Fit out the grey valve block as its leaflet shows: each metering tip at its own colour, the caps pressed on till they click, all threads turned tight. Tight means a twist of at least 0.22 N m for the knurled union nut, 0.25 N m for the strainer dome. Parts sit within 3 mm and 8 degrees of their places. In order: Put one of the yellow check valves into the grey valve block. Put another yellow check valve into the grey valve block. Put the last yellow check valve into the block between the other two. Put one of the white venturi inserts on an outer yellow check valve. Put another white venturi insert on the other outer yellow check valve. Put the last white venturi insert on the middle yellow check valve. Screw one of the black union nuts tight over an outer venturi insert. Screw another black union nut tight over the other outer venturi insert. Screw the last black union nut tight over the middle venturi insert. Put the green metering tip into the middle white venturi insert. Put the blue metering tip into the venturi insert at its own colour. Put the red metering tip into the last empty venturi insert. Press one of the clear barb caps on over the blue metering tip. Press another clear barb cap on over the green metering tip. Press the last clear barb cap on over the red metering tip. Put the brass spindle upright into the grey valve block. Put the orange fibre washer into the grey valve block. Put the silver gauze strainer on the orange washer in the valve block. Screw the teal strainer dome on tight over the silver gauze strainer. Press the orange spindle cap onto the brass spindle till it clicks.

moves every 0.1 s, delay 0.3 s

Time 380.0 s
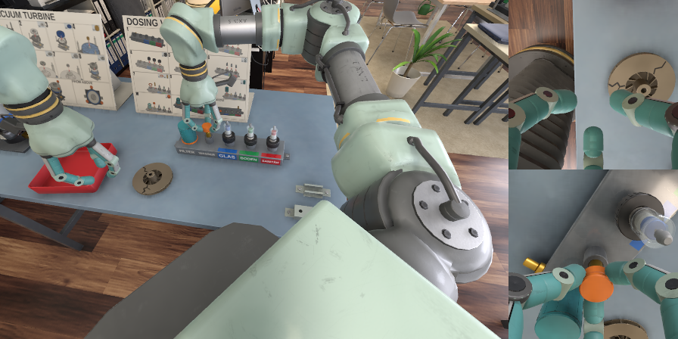C552 R465600366500600500494500400020t500484645i517510646m484510646e535539359 L417589316500600500461500592032t500524646i520488646m479488646e389523251 E459552

R500502498
R500506498
R500510498
R500511498
hold
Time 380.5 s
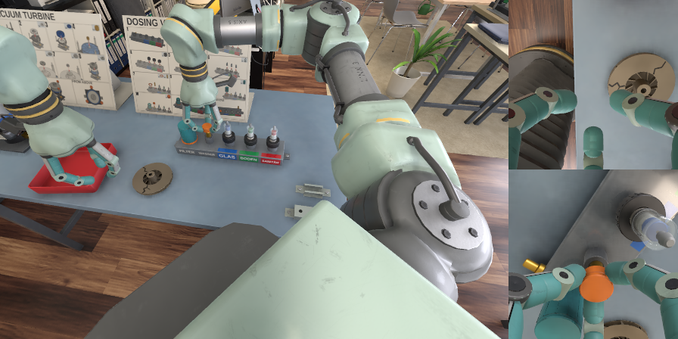C552 R465601366500600500494500400020t500484645i517510646m484510646e535539359 L417589316500600500461500592032t500524646i520488646m479488646e389523251 E459552

Rm524488485
R501504499
R501501499
R501499499
R501498499
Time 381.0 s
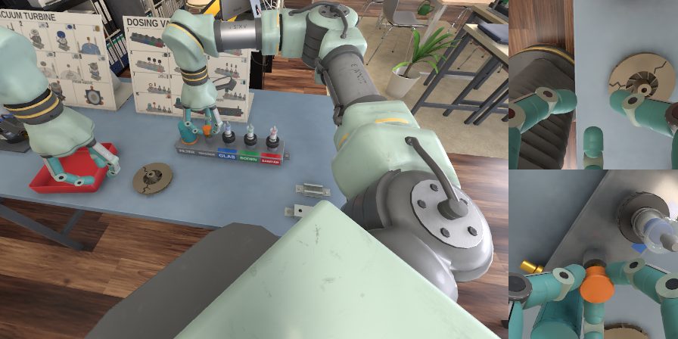C552 R464602366499600500494500400020t500485645i517510645m484510645e535541360 L416589316500600500461500592032t500524646i520488646m479488646e389523252 E459552

hold
hold
hold
R500498499t500509496i486493494m513494494
R500497499t500501500i499500500m500499500
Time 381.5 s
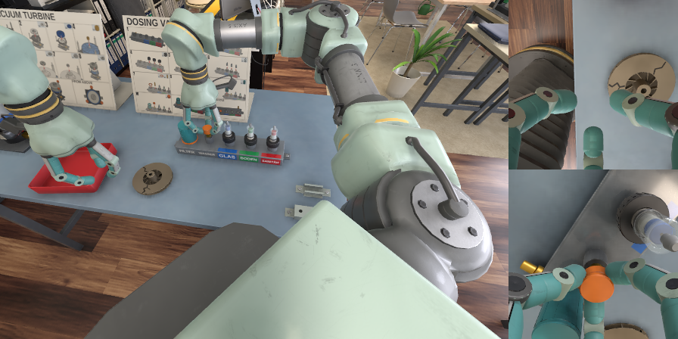C552 R465602366500600500494500400020t500485645i517510646m484510645e535540359 L417589316500600500461501592032t500524646i520488646m479488646e389523251 E459552

Rt500499500i501501500m499500500
R500497498t500498500i502501500m498501500
R500491498t500497499i503501499m498501499
R500483499t500490500i507504500m493504500
R502471503500503500500t500482500i514508500m485508500
R505462507500506500500t500484501i511506501m488507501
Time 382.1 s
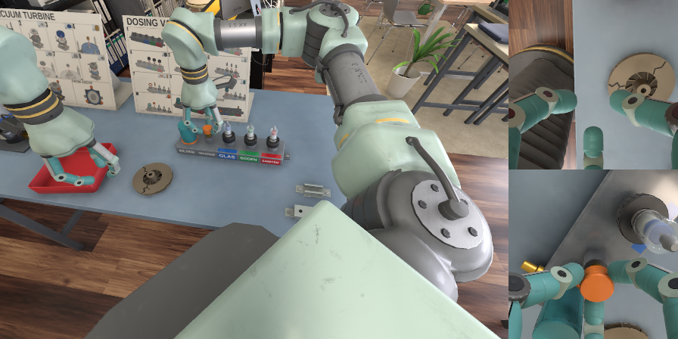C552 R465602366500600500494500400025t500482646i519511646m482511646e535540359 L417589316500600500461500592032t500524646i520488646m479488646e389523251 E459552

R508454513500510500500i507504500m492504501
R511450518500511500500
R513448521500512500500
R513448523501512500500t500499500
R513452522501512500500
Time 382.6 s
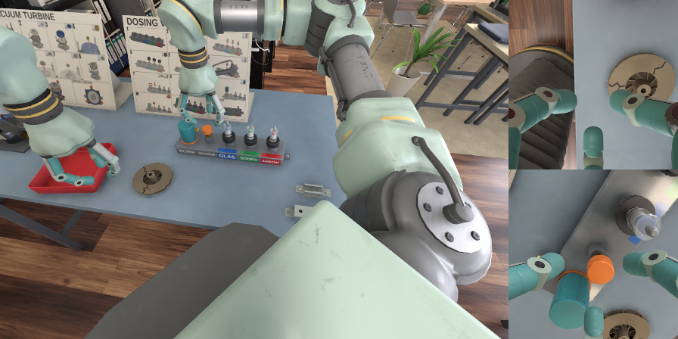C552 R466592368500600500489500401057t500464646i532518647m469519646e536534358 L417589315500600500461500592032t500524646i520488646m479488646e389523251 E459552

R511457520501510500500
R509466515500508500500
R507474511500506500500
R505484506
hold
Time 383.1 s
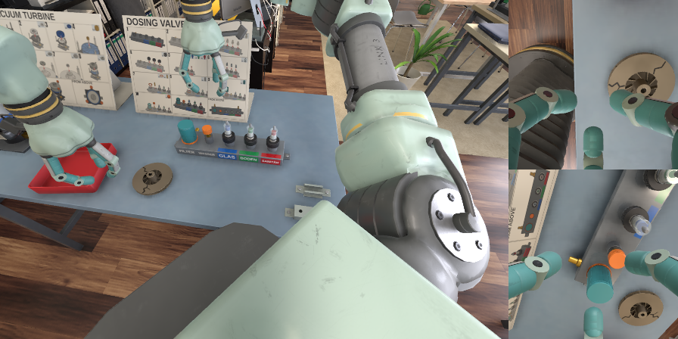C552 R471573377500600500474500404059t500462646i533519646m468519647e538524356 L417589316500600500461500592032t500524646i520488646m479488646e389523251 E459552

hold
hold
hold
hold
hold
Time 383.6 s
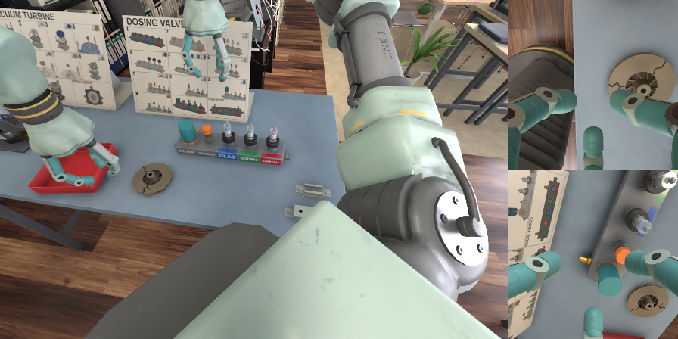C552 R473567380499600500468500405059t500462646i533519646m468519647e538520354 L417589316500600500461500592032t500524646i520488646m479488646e389523251 E459552

hold
hold
hold
hold
R500498498
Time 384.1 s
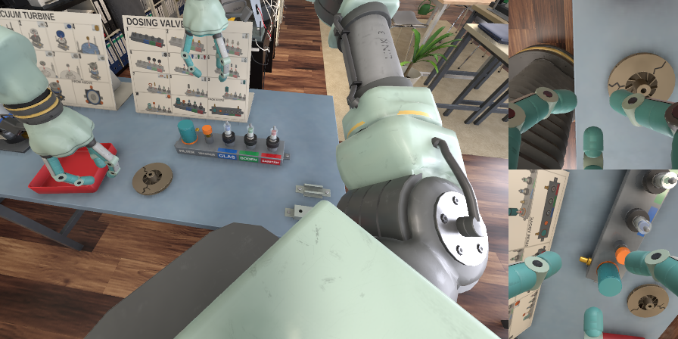C552 R473567380500600500468500405059t500462646i533519646m468519647e538520354 L417589315500600500461500592032t500524646i520488646m479488646e389523251 E459552

hold
hold
hold
hold
hold
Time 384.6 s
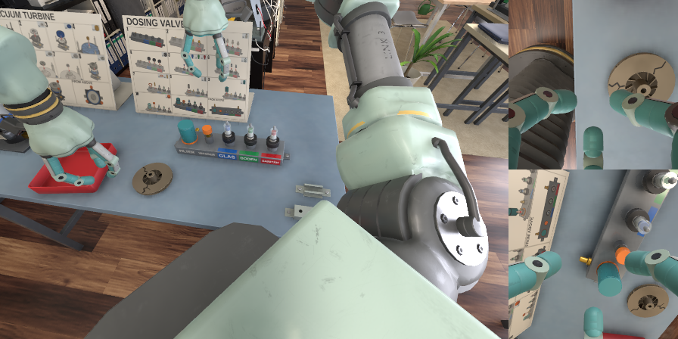C552 R473567380500600500468500405059t500462646i533519646m468519647e538520354 L417589315500600500461500592032t500524646i520488646m479488646e389523251 E459552

done
